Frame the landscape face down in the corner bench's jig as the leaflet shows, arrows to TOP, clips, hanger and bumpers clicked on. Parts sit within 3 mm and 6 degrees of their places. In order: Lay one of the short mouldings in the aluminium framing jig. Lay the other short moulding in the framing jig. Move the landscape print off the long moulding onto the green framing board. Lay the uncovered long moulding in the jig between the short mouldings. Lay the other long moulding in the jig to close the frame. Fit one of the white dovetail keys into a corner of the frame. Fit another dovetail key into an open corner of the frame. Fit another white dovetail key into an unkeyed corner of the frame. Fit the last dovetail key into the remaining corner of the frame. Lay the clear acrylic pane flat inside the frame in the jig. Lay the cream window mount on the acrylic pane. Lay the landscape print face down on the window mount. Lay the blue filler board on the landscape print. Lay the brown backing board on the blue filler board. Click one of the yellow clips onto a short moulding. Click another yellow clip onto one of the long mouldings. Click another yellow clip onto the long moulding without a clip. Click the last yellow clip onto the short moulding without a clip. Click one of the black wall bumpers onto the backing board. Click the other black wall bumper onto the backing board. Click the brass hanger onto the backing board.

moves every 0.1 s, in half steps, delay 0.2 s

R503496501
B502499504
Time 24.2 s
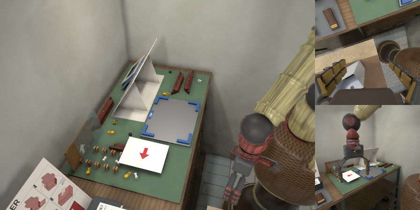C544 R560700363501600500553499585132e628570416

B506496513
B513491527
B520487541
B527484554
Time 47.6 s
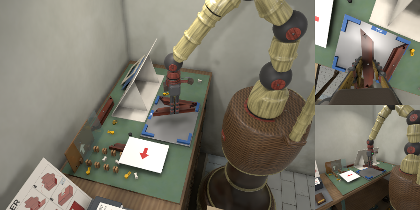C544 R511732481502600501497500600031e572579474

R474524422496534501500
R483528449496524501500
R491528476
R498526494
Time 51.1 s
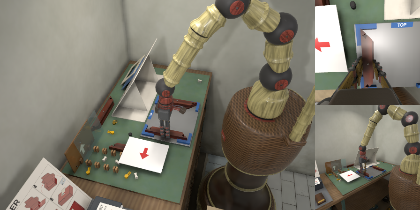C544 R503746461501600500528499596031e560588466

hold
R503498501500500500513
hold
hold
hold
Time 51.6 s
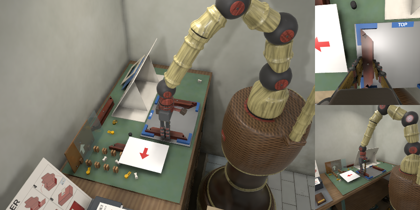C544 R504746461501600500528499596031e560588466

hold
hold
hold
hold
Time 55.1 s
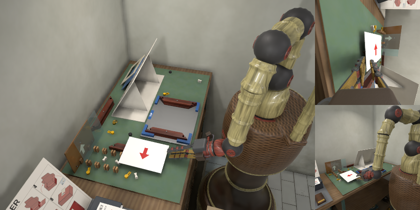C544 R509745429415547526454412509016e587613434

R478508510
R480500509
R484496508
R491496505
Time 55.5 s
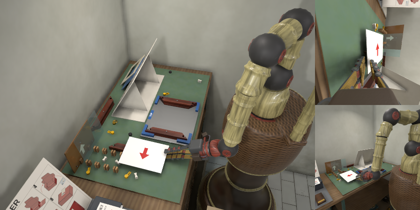C544 R505749431415547525454412509016e584616435

R497496503
hold
R501496502501500502484
hold
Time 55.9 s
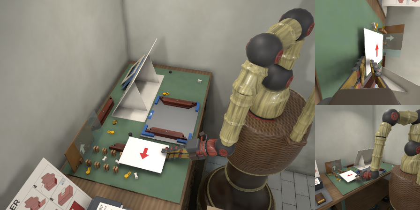C544 R503749432415547525454412509016e583616435

hold
hold
hold
hold
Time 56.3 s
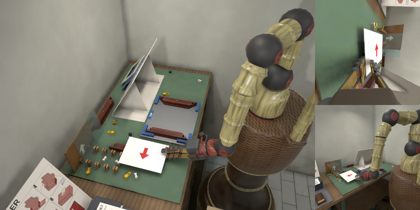C544 R503749432415546525454411509012e583616435

hold
R503498503
hold
hold
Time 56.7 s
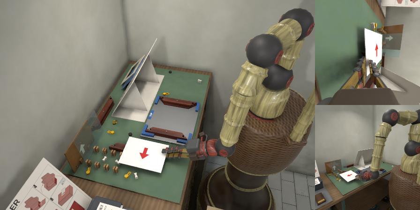C544 R503748432414545525455411509009e583617435

hold
hold
R503478501
R501458502
R496436501
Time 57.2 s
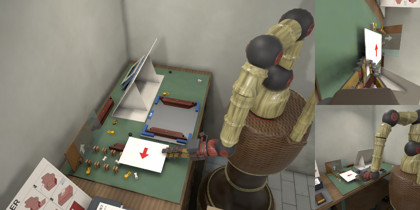C544 R503748432414544525456410509008e583616435

R491428503
R482422504
R477424506
R471426508
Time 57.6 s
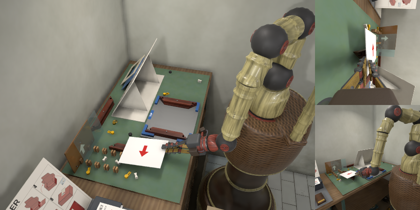C544 R502736432414545525456411509004e588606441

R470432507
R473442508
R483458506
R493478505
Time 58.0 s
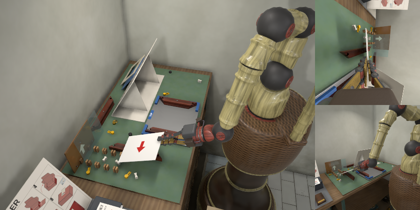C544 R496723433415547525454412509001e591597447

R499488503
hold
hold
hold
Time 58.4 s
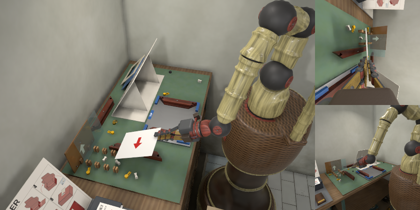C544 R494719433415546525454412509001e592595448

R514484491500502500500
R528472477497504499500
R547474447497506497500
R562488424496508495500
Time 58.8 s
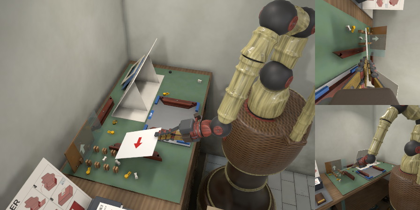C544 R496717431416547526454412510001e594594448

R570498406495510493500
R571500402493510494500
R572506401493510494500
R572512406493510492500
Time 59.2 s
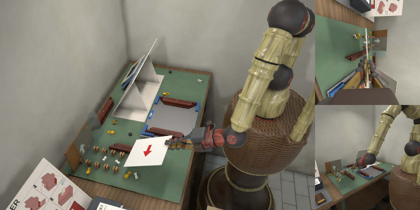C544 R509716414419550530452414515001e597592439

R566520412493508494500
R557528424493508494500
R540540451
R521544475
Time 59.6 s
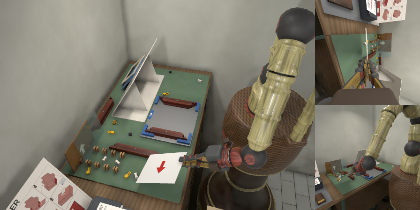C544 R522720396423555533450416521001e600595427

R508540497
R503528501499500498516
hold
hold
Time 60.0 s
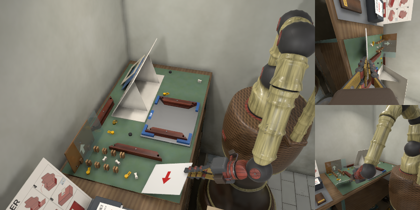C544 R524728393424556534449417523001e599600422

hold
R503498503
hold
hold
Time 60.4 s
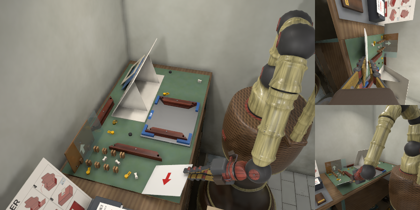C544 R524728392425556534448417523017e599601421

R501496502
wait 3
R512514498
R523534494
R528554490
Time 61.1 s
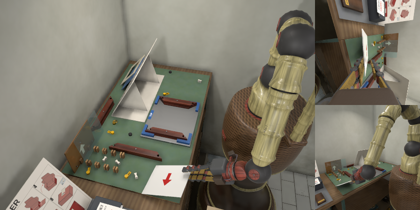C544 R524729392425556534448417523022e599601421

R526562490
R523566494
R518564496
R512558498
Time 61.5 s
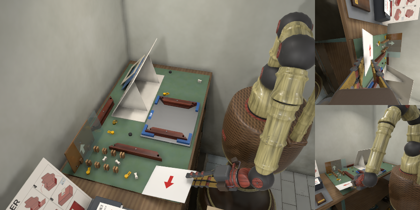C544 R529740390424556534449417522022e599610413

R508550499
R508540499
R512530498
R519514495
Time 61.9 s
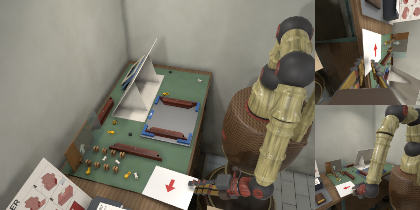C544 R531752389424556534449417522022e598619407

R527500492
R526480490
R523466492
R515458495
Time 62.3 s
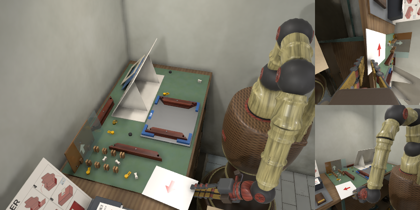C544 R535755388424556534449417522022e601620406

R512464498
R507476502
hold
hold
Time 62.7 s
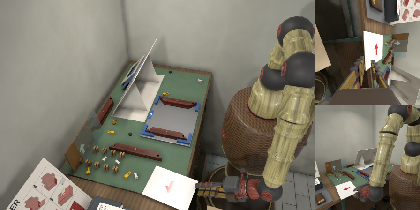C544 R538748386424556533448417523022e603614408

hold
R499472503498500501528
R493448509496504499500
R470430524488516496500
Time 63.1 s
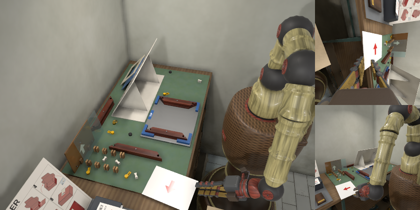C544 R538748386425556534448417523022e603613409

R444436546479530490500
R418458562469544486500
R405482571463552481500
R400496575462554482500
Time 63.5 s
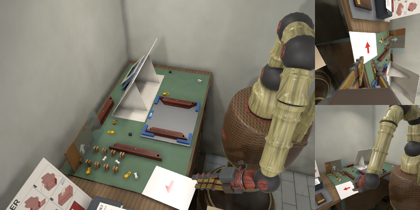C544 R530736392432563537449423538031e597602420

R400496575460554483500
R402496576462554482500
R402496576462554482500
R402498574462554482500
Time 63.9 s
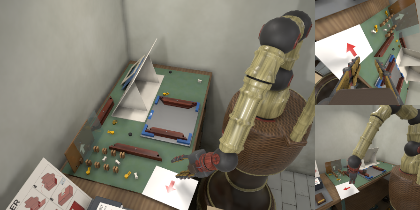C544 R510735407456581538462444574050e582597432

R401496572460554485500
R401496572460554485500
R402496574462552484500
R405496571462550484500
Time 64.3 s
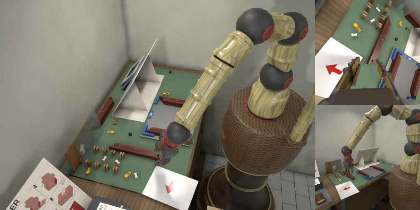C544 R489736421480594526489471595050e566596443

R413498564465546485500
R435506549472536489500
R460516531483524494500
R486522514492512496500
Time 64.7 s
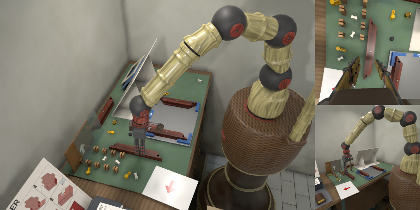C544 R470736434497600505520495598050e551601454

R497522503498504501500
R502514499
hold
hold
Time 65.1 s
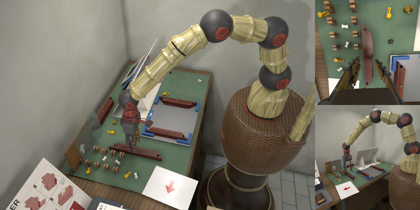C544 R466741437500600500528500596050e547605455

hold
hold
hold
hold
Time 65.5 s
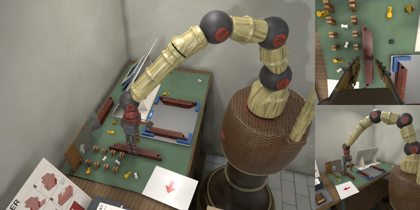C544 R466741437500600500528500596050e547605455

hold
hold
R503496503
hold
hold
R503496501
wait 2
R503508503
R503520503
R503528503
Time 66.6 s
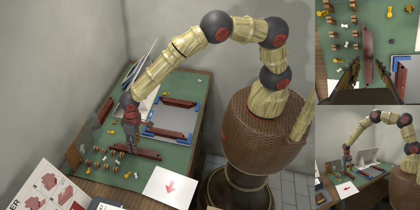C544 R467742437500600500528500596050e547605455

R501526502
R501524504
R503520503
R503510503
